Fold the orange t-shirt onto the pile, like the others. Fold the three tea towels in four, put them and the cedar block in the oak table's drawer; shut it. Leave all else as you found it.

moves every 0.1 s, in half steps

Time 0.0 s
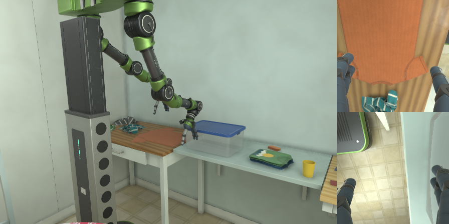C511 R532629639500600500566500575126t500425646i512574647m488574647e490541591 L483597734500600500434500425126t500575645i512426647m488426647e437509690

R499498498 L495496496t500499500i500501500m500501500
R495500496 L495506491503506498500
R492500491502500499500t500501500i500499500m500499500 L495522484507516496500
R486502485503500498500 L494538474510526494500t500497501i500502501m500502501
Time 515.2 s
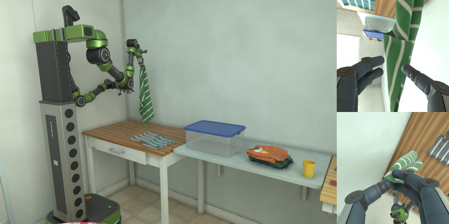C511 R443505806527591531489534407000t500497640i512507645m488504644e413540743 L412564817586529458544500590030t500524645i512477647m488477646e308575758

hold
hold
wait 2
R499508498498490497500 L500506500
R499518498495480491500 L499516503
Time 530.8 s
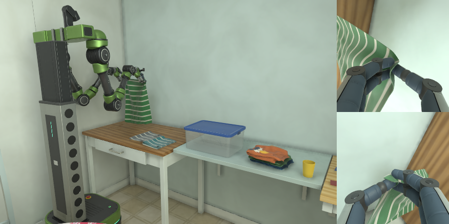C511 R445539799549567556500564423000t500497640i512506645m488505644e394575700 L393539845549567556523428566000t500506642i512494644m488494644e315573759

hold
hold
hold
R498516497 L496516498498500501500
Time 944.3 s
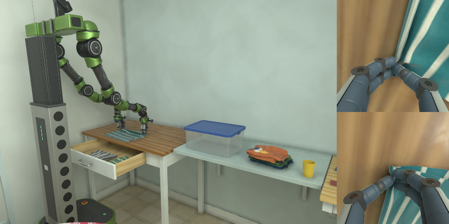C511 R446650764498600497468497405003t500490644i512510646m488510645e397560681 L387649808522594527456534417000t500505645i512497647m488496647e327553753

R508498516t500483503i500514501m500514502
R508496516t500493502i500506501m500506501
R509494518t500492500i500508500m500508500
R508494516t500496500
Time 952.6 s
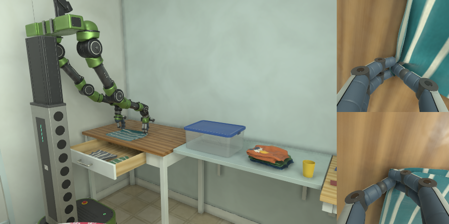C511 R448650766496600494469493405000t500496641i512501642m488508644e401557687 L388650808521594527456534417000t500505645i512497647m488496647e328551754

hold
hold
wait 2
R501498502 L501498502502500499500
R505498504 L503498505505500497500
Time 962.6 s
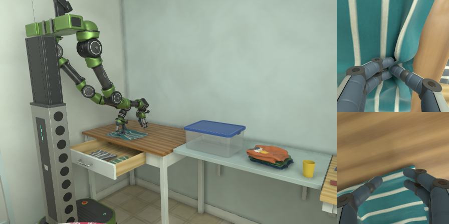C511 R442637773513598516563505422035t500473646i512526647m488526647e399560682 L394650758500600500438500422000t500504641i512494644m488494644e336553739

L490504492492500507500t500512504i500491502m500491502
L492500491494500506500t500514505i500491502m500491502
L492498491495500503500t500517504i500487502m500487502
L492498491497500502500t500507502i500494501m500494501
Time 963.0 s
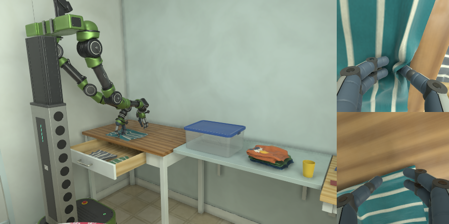C511 R442637774513598517563505422035t500473646i512526647m488526647e399560682 L393651757497600496438494422020t500519646i512483647m488483647e340550740

L490498492497500502500t500507500i500492500m500492500
L490498492t500502500i500497500m500497500
L492498491500500500500t500506500i500493500m500492500
L492498491503500498500t500503500i500496500m500495500
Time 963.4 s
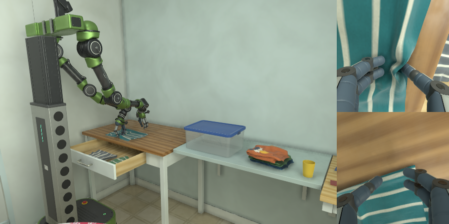C511 R442638774513598516563505422035t500473646i512526647m488526647e399560682 L392651756496600495438493422031t500524646i512477647m488477647e339551740

Lt500505500i500495500m500494500
L494498494i500496500m500495500
L495498496m500497500
Li500499500m500499500
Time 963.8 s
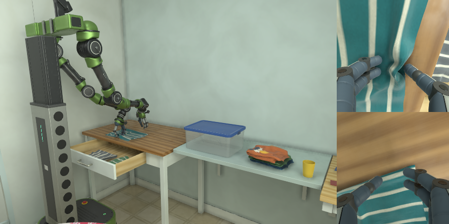C511 R442637773513598517563505422035t500473646i512526647m488526647e399560682 L392651755497600496438495422038t500528646i512473647m488472647e336553738

Lm500501500
hold
hold
L495498496504500495500t500497499i500502500m500501500
L492496491511500491500t500491498i500506499m500506499
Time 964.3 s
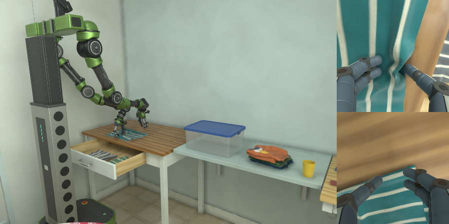C511 R442638774513598516563505422035t500473646i512526647m488526647e399560682 L392651755498600497438496422036t500527645i512474647m488473647e336554738

L489496490514500489500t500497499i500502500m500502500
L489496490516500488500t500491497i500507498m500508498
L492498495511500491500t500500501i500502501m500502501
L496504498t500494499i500505499m500505499
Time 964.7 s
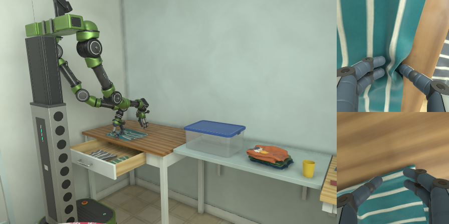C511 R442637773513598517563505422035t500473646i512526647m488526647e399560682 L390650753503600505438506422025t500520644i512479646m488479646e327560732

L499506498t500503502i500499501m500499501
L499508498
L499506498
L499504498
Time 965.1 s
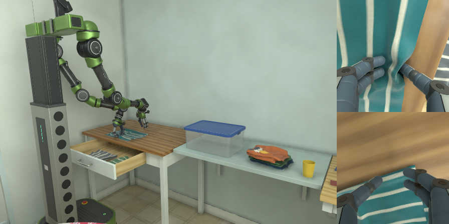C511 R442637774513598516563505422035t500473646i512526647m488526647e399560682 L391651754504600505438506422026t500521645i512478646m488478646e327560732

L497506499t500502501
L497508499t500503501
hold
Lt500502501
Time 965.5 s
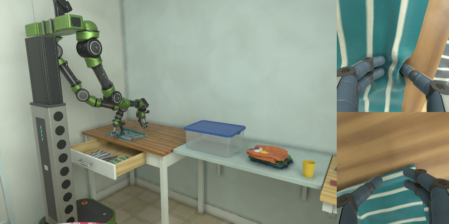C511 R442637773513598517563505422035t500473646i512526647m488526647e399560682 L391651754504600505438506422026t500521645i512478646m488478646e327559733

Lt500495499i500505499m500505499
L500508500t500486495i500512496m500512496
L501506502503500498500t500477490i500519493m500519493
L502504503t500478490i500518493m500518493
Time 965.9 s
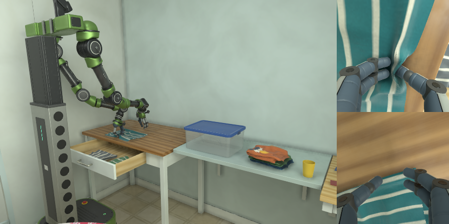C511 R442638774513598516563505422035t500473646i512526647m488526647e399560682 L391652754504600505438507422000t500506639i512491642m488490642e328559733

L499502503502500496500t500484493i500513496m500514496
L501500502502500496500i500510497
L499500503504500495500t500488495i500511496m500511496
L501500502t500487494i500512496m500512496
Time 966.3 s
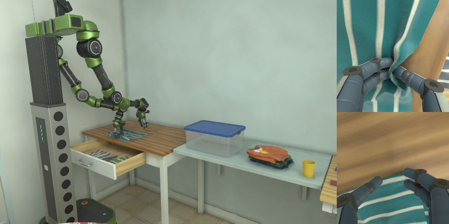C511 R442637773513598517563505422035t500473646i512526647m488526647e399560682 L391652754506600507438509422000t500506640i512491643m488491643e327560732

L502500503503500498500m500512495
L503498505t500486493
Li500513495m500513495
L500498504t500485493
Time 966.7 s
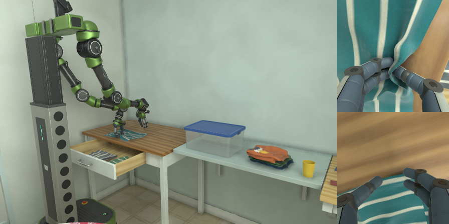C511 R442638774513598516563505422035t500473646i512526647m488526647e399560682 L392652755507599508438510422000t500506640i512492644m488492644e327560732

hold
Li500513494m500513494
Lt500485492m500514494
L500498500502500499500i500514494
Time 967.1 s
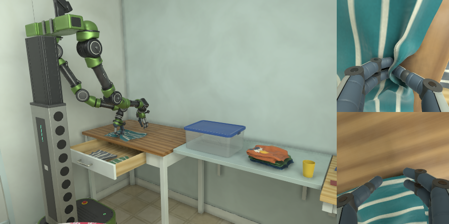C511 R442637773513598517563505422035t500473646i512526647m488526647e399560682 L392652755507599508438510422000t500505641i512492644m488492644e327560732

L500494500503500498500t500485492
L499490498507500496500
L497484499508500493500t500484492
L497480499509500492500
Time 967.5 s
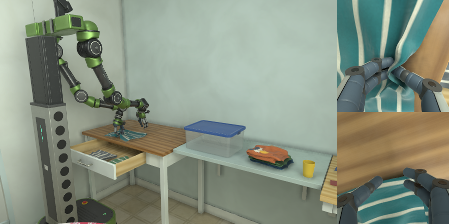C511 R442638774513598516563505422035t500473646i512526647m488526647e399560682 L392650756509599511438515423000t500505641i512493644m488492644e324561731

L500472500513500490500m500514493
L499472498513500490500i500515493m500515493
L499476498511500491500t500484491
hold
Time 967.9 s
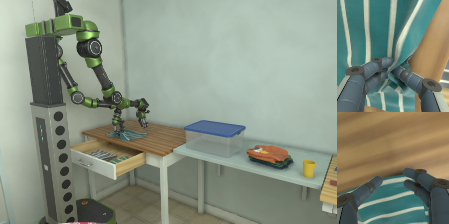C511 R442637773513598516563505422035t500473646i512526647m488526647e399560682 L392646756514598517439522424000t500504641i512493644m488492644e319564728

hold
hold
hold
L503500505
L507500512502500499500
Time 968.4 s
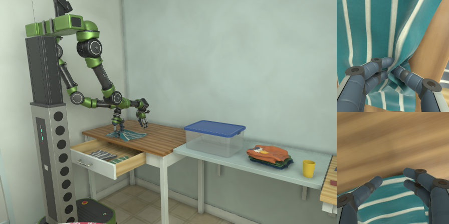C511 R442637774513598516563505422035t500473646i512526647m488526647e399560682 L393646756515597518439523424000t500504641i512493644m488492644e318564727

L510500517
L510502517503500498500
L512504516
L511506514502500496500
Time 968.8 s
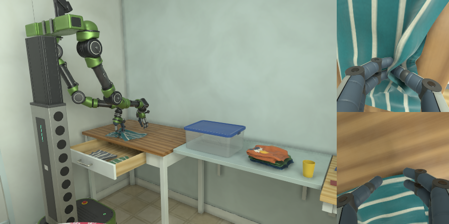C511 R442637774513598516563505422035t500473646i512526647m488526647e399560682 L395646759515597520440525424000t500504641i512493644m488492644e320563729

L511512514504500495500
L508516514508500493500
L507522512509500492500
L508522509509500492500
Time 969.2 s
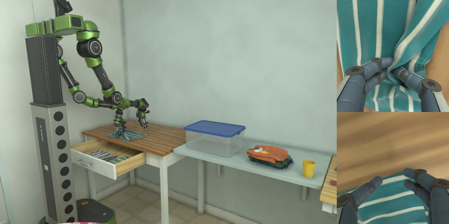C511 R442637774513598516563505422035t500473646i512526647m488526647e399560682 L397649761518596523440529425000t500504641i512493644m488492645e321562730

L503520505508500493500
L501516502
L500512500503500498500
L497510499503500498500
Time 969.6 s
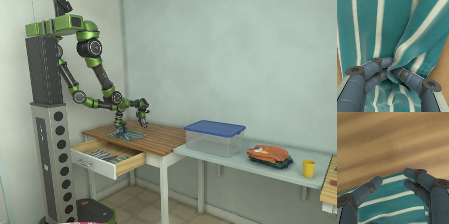C511 R442637773513598516563505422035t500473646i512526647m488526647e399560682 L398652762521594526441533426000t500504641i512493644m488492645e321563729

L494508494
L489506490
L485506486
L482506481
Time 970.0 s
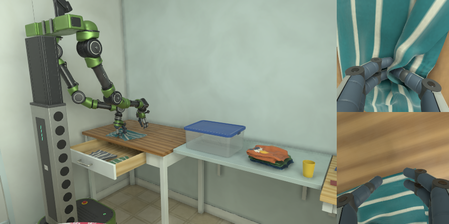C511 R442637773513598516563505422035t500473646i512526647m488526647e399560682 L397652761522594527442535427000t500504641i512493644m488492645e320563728

L478506476
L476506472
L472506468
L470506465
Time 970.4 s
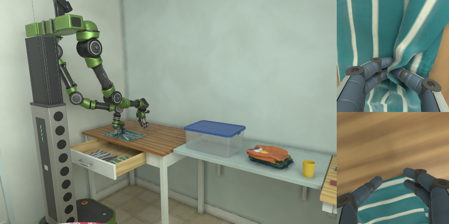C511 R442637773513598517563505422035t500473646i512526647m488526647e399560682 L394652758522594527442535427000t500504641i512492644m488492645e316565726

L467506464
L466506462
L466506462
L467506461
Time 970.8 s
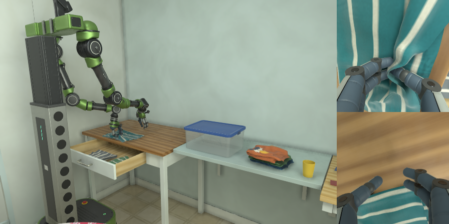C511 R442637773513598516563505422035t500473646i512526647m488526647e399560682 L390652752522594527442535427000t500504641i512492644m488492645e310567723

L470506465
L472506468
L474506471t500485492
L476506475
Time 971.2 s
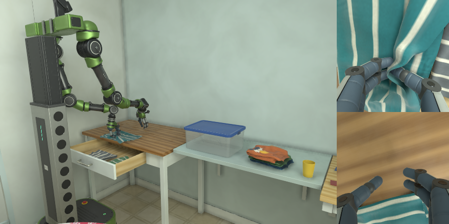C511 R442637773513598516563505422035t500473646i512526647m488526647e399560682 L386652747522594527442535427000t500504641i512492644m488492645e305568721

L479506477
L482506481
hold
hold
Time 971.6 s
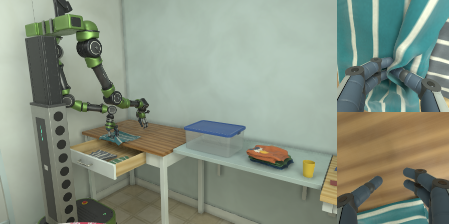C511 R442637773513598516563505422035t500473646i512526647m488526647e399560682 L384652745522594527442535427000t500504641i512492644m488492645e302569719

hold
L495506496
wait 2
L496496498t500487493i500514494m500514494
L497488499497500502500t500497499i500505498m500506498
L498482501t500508503i500496501m500496501
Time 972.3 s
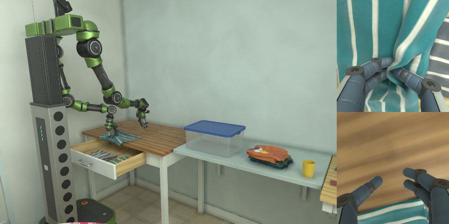C511 R442637774513598516563505422035t500473646i512526647m488526647e399560682 L383652744522594527442535427000t500504641i512492645m488492645e302569719

L501480502497500502500t500513505i500492502m500492502
L500482500498500504500t500518505i500488502m500488502
L498488497t500510502i500493501m500493501
L493492492498500504500t500509500i500491500m500491500
